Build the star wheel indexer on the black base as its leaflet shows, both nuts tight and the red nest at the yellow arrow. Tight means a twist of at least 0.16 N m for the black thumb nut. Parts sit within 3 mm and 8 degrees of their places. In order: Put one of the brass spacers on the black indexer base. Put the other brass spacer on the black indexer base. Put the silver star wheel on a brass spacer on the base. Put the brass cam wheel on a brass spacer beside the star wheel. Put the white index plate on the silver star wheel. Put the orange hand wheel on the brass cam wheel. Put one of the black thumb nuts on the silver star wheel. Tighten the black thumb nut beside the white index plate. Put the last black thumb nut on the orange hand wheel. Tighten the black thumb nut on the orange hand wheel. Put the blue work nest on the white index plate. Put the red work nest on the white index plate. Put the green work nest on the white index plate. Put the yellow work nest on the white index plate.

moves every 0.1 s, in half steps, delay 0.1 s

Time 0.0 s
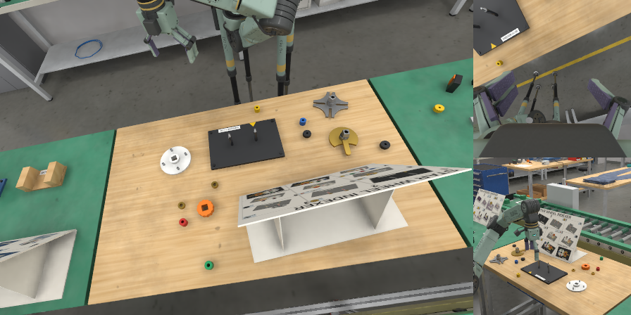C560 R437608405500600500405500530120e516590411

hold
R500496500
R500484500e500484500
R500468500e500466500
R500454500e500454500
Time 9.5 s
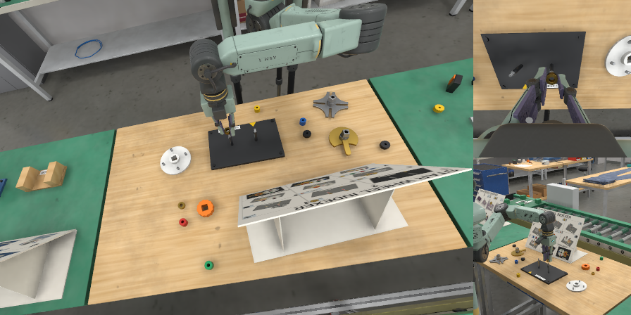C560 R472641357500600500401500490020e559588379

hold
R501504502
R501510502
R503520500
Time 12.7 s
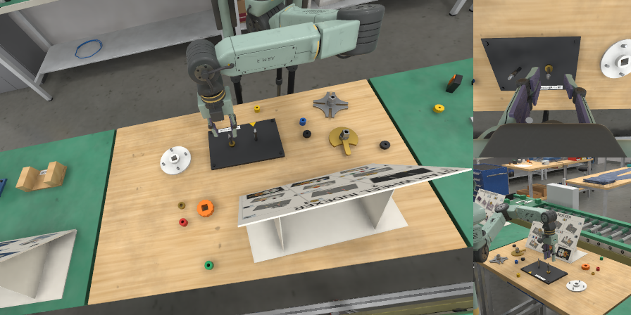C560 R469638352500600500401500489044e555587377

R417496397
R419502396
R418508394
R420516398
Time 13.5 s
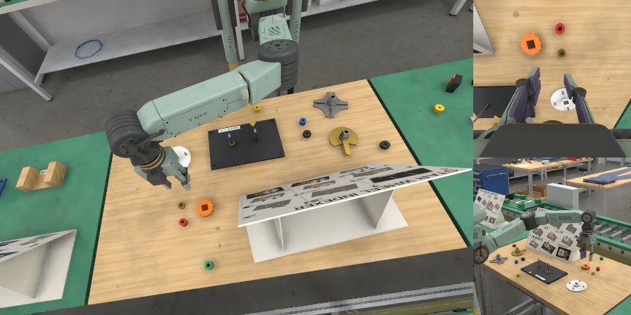C560 R436642311500600502401500490044e509594362

R486560481
R495530494
hold
R500502500
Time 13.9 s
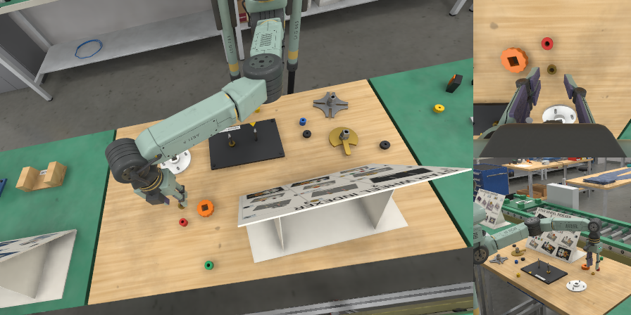C560 R432653305500600501401500489044e502600361

hold
R502512499
R502534496
R502552496
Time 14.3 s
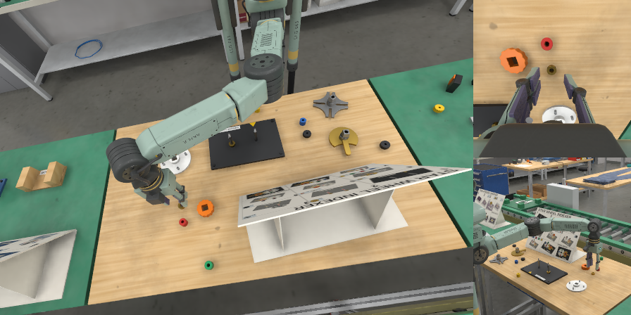C560 R432654305500600500401500490044e503600361

R502552499
R500534500
R500516500
hold
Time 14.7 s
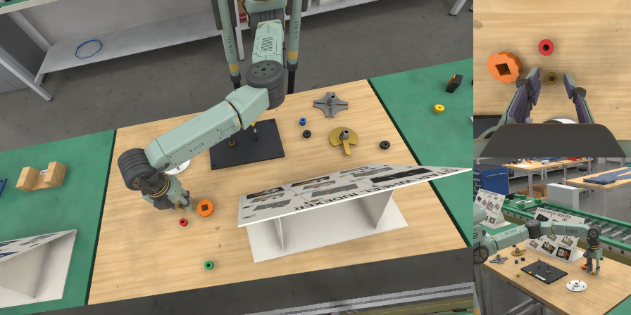C560 R432663305500600500401500490044e504605360

hold
hold
R500500500500500500460
R500500500500500500460
R500500500500500500460
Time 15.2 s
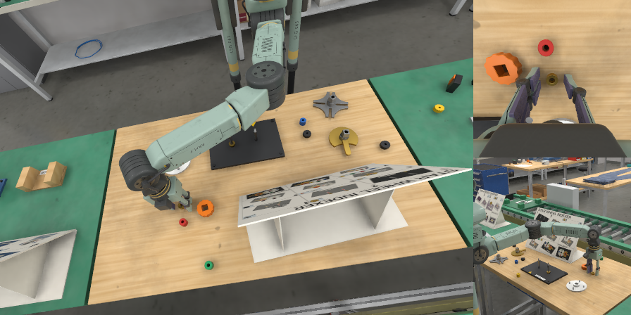C560 R432664305500600500401500490042e504605360

R500500500500500500461
hold
hold
hold
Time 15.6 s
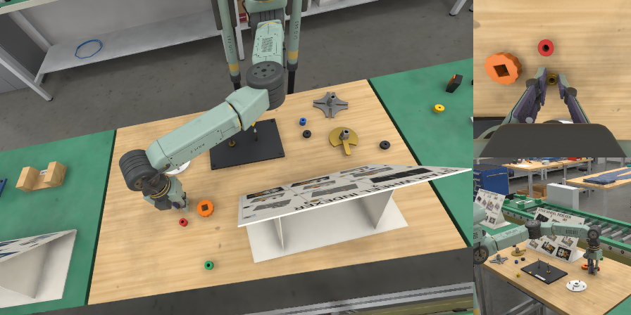C560 R432664305500600500401500490021e504605360

hold
hold
hold
R501488502
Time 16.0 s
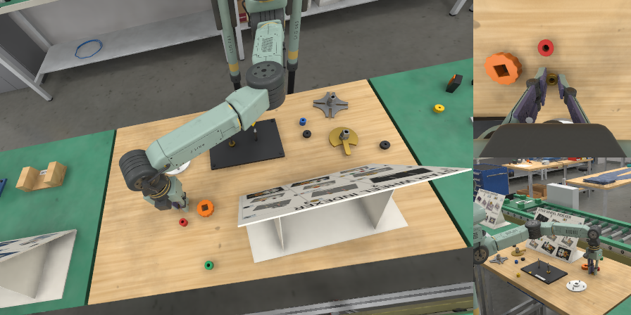C560 R432664305500600500401500490020e504605360

R502462503
R512432509
R530410528
R553410548502502499500
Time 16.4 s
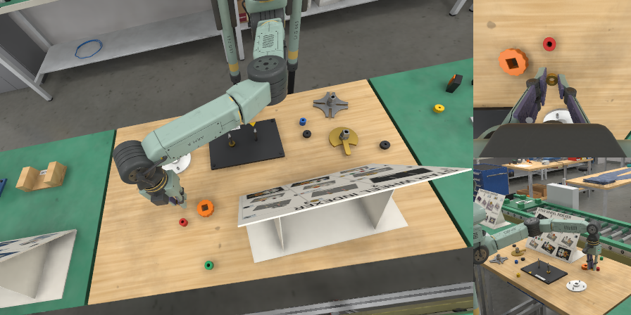C560 R434654306500600499401500490020e505602360

R576428566
R588452577
R596472583
R599484588
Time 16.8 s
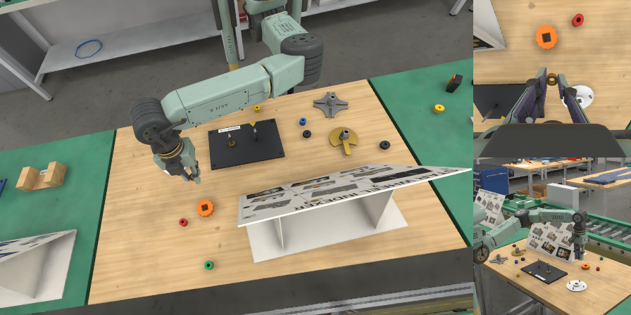C560 R450640320500600499400500490020e525592364

R602494591
R601498590
R601500590
R601500590
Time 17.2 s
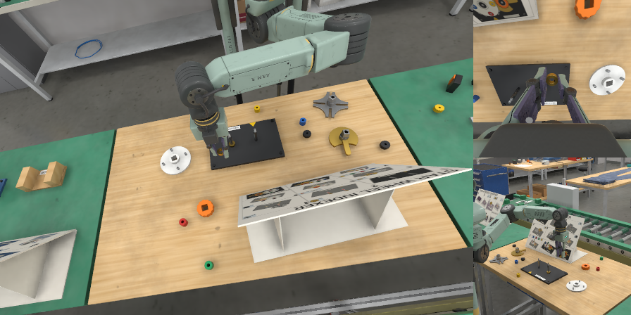C560 R471639339500600499400500490020e550589373

R598502587e597500575
R591506580
R569512561
R543516538
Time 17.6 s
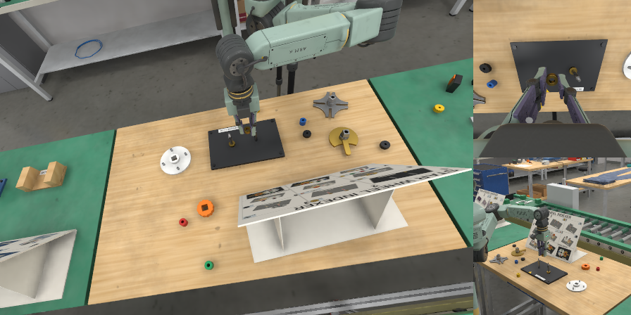C560 R490640356500600499400500490020e571589389

R517512517
hold
hold
R501520502500502500500
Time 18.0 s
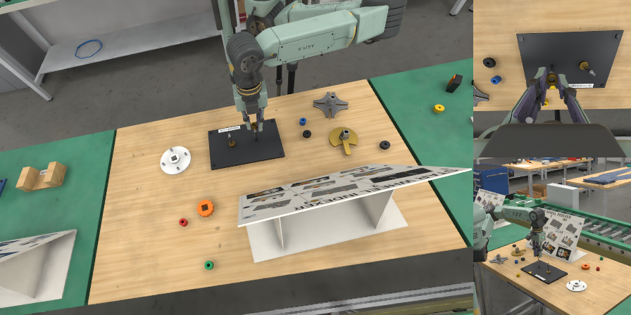C560 R493642360500600500400500490020e576591394

R501542502
R501552502498500501500
R498550501
R500554500
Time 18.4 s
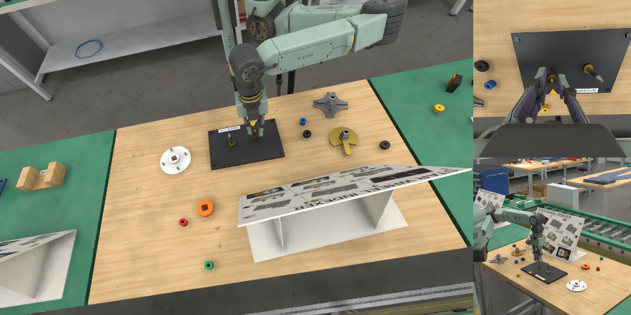C560 R494650360500600500400500491020e577594393

R500560500
R500548500
R500530500
hold
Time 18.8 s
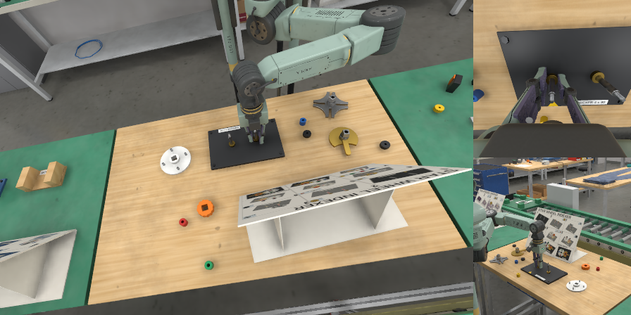C560 R494660360500600500400500491020e578600392

R500502500
hold
hold
R500502500500500500522
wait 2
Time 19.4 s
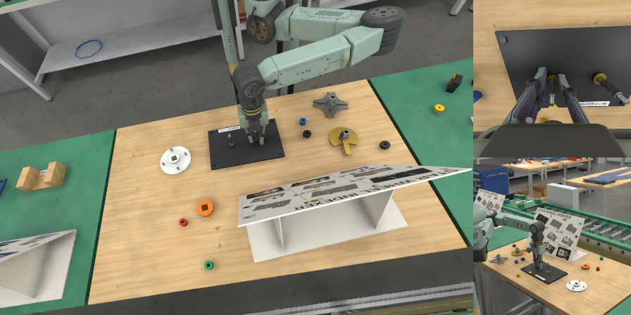C560 R494661360500600500400500491021e578600392

hold
hold
hold
R500484500
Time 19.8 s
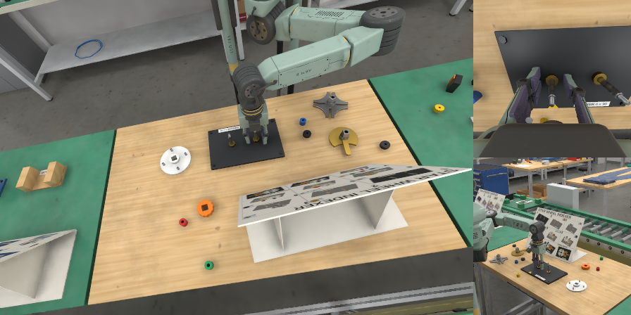C560 R494661360500600500400500491042e578601392

R500458500
R502426499
R502400499
R520398510500496500500
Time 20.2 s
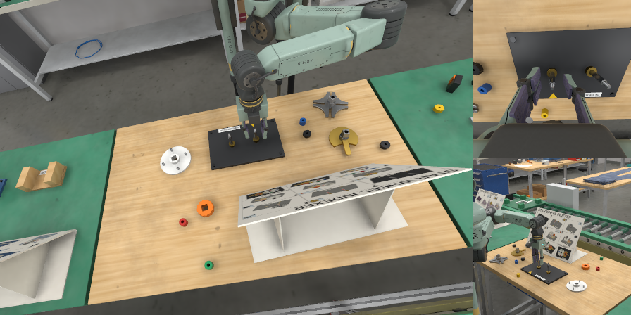C560 R494650360500600499400500491042e578597393

R556416529502490499500
R589446544502484499500
R605476549501480502500
R615492555501478502500e567512632
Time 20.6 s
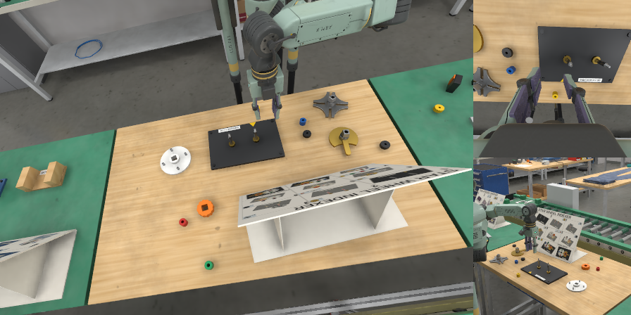C560 R507635366500600499402500483042e583591404

R613500556502478499500e550490647
R613502556502476499500e539498648
R613504556502476499500e524494654
R616508556502478499500e511502651
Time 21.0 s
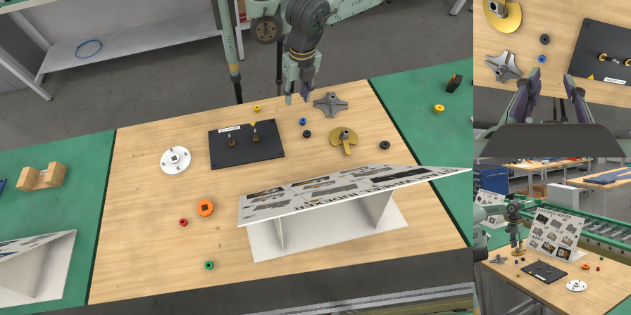C560 R530635378499600499406499467042e595592434

R616512556502478499500e499506647
R609526554502478499500e489510637
R600546548502480499500e485522615
R577558538502484499500
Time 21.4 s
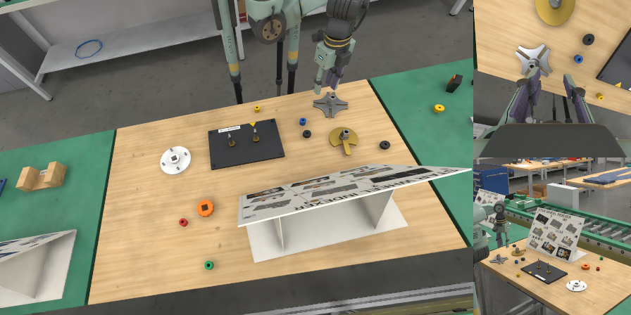C560 R553639389499600500412499452042e596593465

R545558521500490497500
R519544509500496497500
R505522504
hold
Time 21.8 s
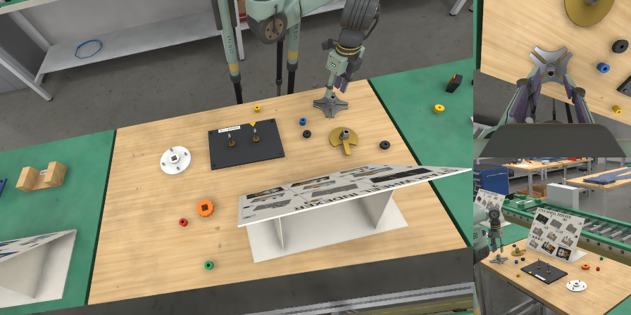C560 R562649393500600500415500447042e594600476

hold
hold
R500520500500498500500
R501540502
R501544502
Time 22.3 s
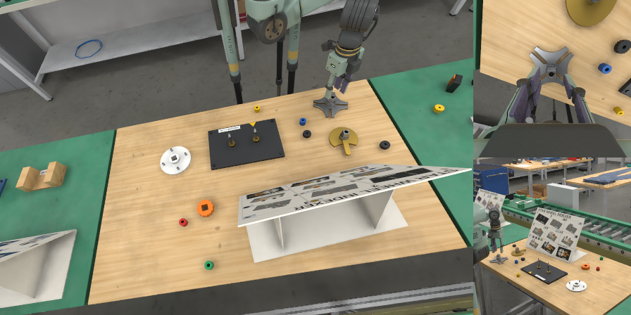C560 R562650393500600500415500447042e595601477

R502532499
R500518500
hold
hold
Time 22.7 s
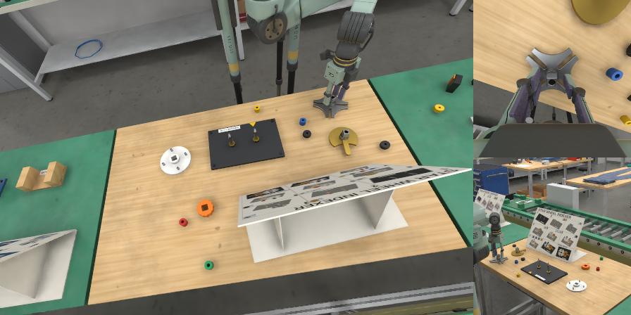C560 R562658393500600500416500446042e595605477

hold
R500500500500500500460
R500500500500500500460
R500500500500500500460
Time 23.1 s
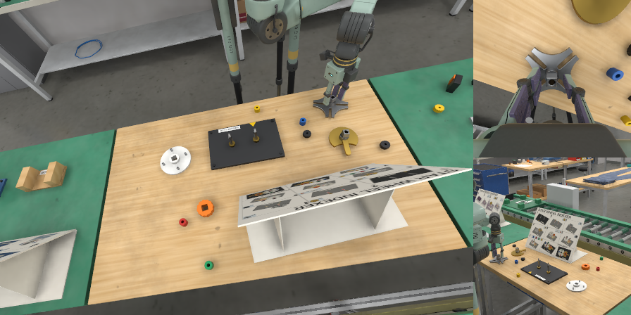C560 R562658393500600500416500446039e595605477

hold
hold
hold
hold
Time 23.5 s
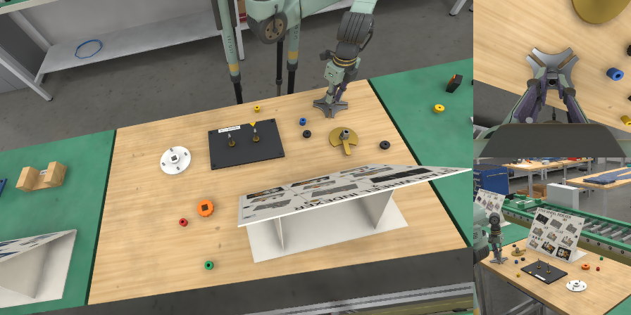C560 R562658393500600500416500446018e595605477

hold
hold
hold
R499486498
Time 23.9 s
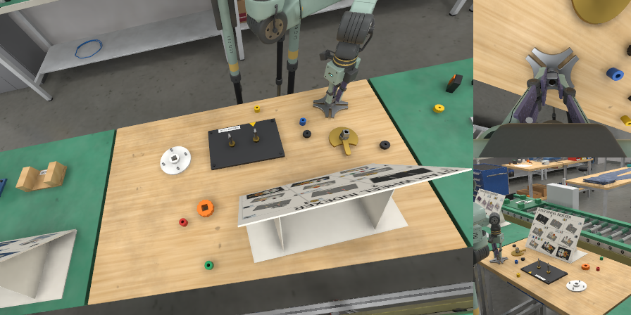C560 R562658393500600500416500446018e595605477

R499460498
R485430493500502500500
R465406483500506500500
R439406468502512499500
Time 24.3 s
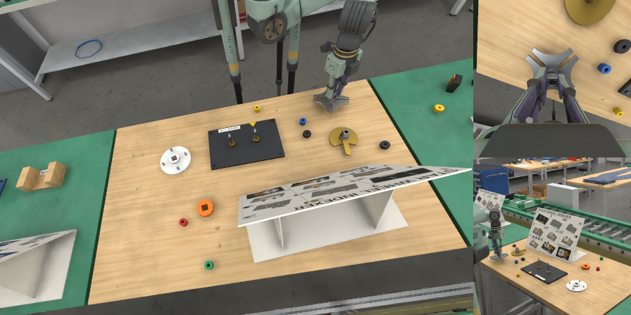C560 R560648393500600500415500447018e595602476

R414424457502516499500e501430407
R398452449500518500500e496436394
R389472447498520501500e491448383
R387484444498522501500e483454376
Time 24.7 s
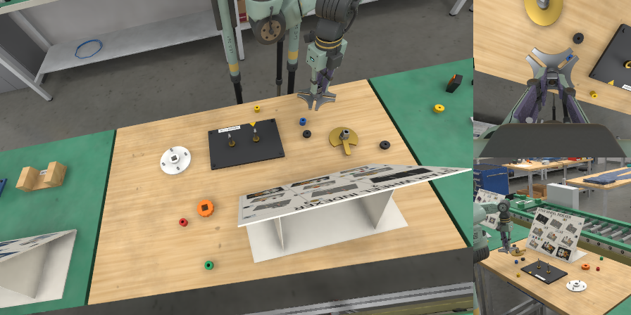C560 R542634383501600501410501457018e595588458

R384492444498522501500e480476361
R387498444500520503500e472496354
R384500444500520503500e460498354
R387498444498520501500e451512355
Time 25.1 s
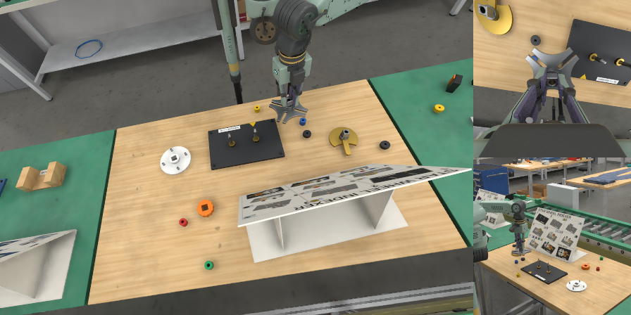C560 R518633372500600501404501471018e591582429

R388498446498520501500e441512365
R404506454498518501500
R431512466498514501500
R459512481498508501500
